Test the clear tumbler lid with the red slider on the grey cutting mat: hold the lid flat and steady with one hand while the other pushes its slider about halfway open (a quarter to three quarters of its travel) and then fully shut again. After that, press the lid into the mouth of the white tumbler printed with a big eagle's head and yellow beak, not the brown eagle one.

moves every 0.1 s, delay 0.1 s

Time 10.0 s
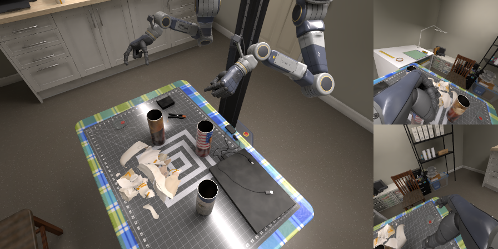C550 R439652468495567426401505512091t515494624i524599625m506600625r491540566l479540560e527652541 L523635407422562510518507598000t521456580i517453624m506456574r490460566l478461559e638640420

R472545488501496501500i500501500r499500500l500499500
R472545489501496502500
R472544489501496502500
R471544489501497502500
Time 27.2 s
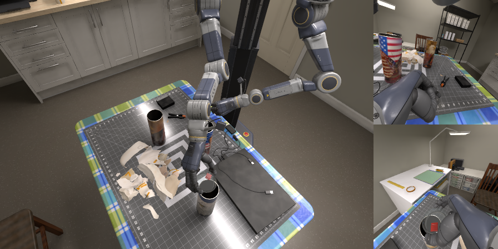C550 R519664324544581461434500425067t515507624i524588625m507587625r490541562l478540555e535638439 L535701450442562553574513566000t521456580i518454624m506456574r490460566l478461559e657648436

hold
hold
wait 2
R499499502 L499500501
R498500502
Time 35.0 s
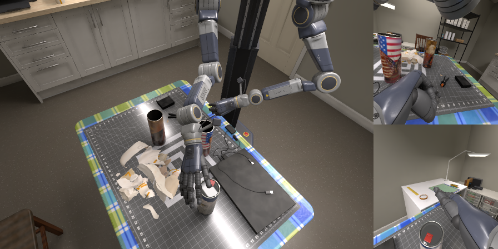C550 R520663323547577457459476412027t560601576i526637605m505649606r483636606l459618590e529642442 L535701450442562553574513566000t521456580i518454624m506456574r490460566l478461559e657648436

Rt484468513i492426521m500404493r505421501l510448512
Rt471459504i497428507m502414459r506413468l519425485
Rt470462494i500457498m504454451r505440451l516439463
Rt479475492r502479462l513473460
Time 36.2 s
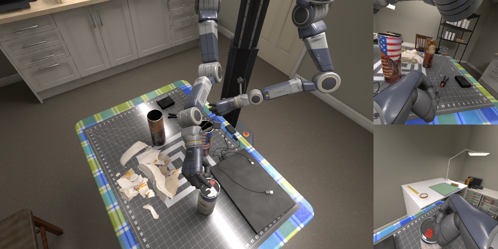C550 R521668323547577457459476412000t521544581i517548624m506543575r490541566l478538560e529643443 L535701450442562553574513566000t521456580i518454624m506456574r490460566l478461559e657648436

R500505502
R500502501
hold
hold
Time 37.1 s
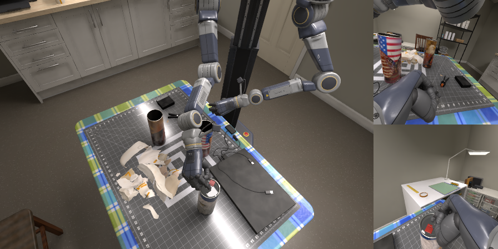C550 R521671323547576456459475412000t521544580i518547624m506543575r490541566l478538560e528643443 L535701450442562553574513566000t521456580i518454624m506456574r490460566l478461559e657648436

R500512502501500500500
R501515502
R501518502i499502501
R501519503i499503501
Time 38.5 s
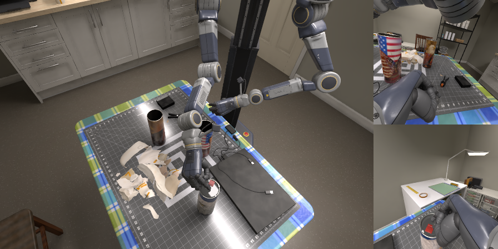C550 R521671323547576456459475413000t521544580i517549625m506543575r490541566l478538560e528643443 L535701450442562553574513566000t521456580i518454624m506456574r490460566l478461559e657648436

R494472507500501498500
R488460512499504494500i499502501
R483456517499506490500i500502501
R480455519499507487500i500501500
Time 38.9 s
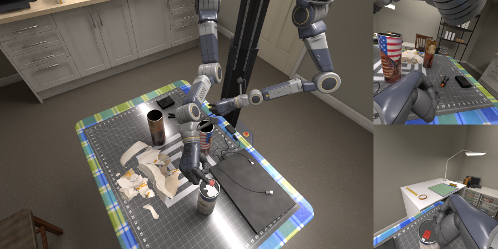C550 R517659326550573454454478414000t521544580i517548625m506543575r490541566l478538560e529645445 L535701450442562553574513566000t521456580i518454624m506456574r490460566l478461559e657648436

R479457518499507487500
R482463514500505491500
R487470510500503495500
R493483506i500502501
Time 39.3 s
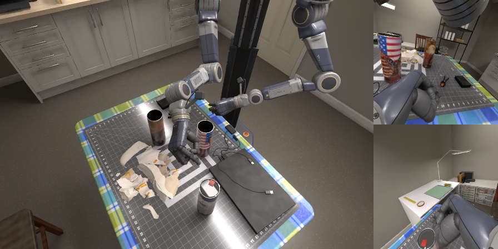C550 R510643332556565449444485419000t521544580i518545624m506543575r490541566l478538560e529644444 L535701450442562553574513566000t521456580i518454624m506456574r490460566l478461559e657648436

R498494503
hold
hold
hold
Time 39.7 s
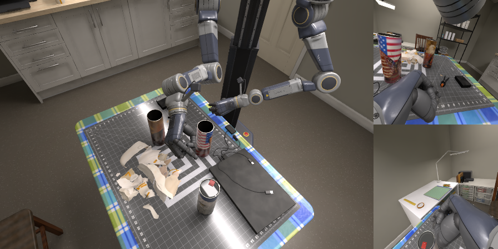C550 R508638334557564448442486420000t521544580i518547624m506543575r490541566l478538560e529643443 L535701450442562553574513566000t521456580i518454624m506456574r490460566l478461559e657648436

hold
hold
hold
hold
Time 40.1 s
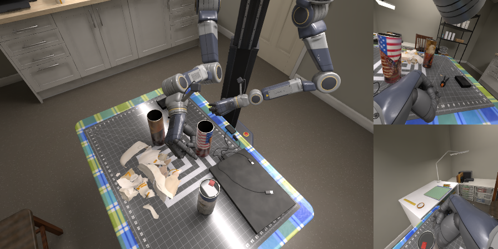C550 R508638334557564448442486419000t521544580i518547624m506543575r490541566l478538560e529643443 L535701450442562553574513566000t521456580i518454624m506456574r490460566l478461559e657648436

hold
hold
hold
hold
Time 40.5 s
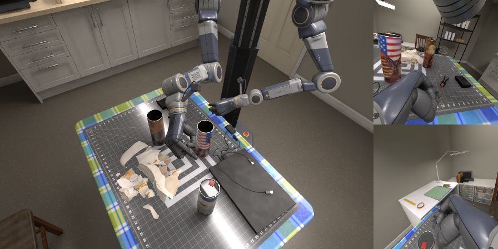C550 R508638334557564448442486419000t521544580i518547624m506543575r490541566l478538560e529643443 L535701450442562553574513566000t521456580i518454624m506456574r490460566l478461559e657648436

done
